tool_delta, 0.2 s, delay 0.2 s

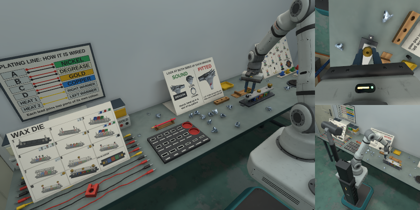R 540 560 996, 0 100 1, -79 0 61, 27. Base. Camera 670, -5 53 85, 100 9 0

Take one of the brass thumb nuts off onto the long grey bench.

R529492522500501599491 B500500500
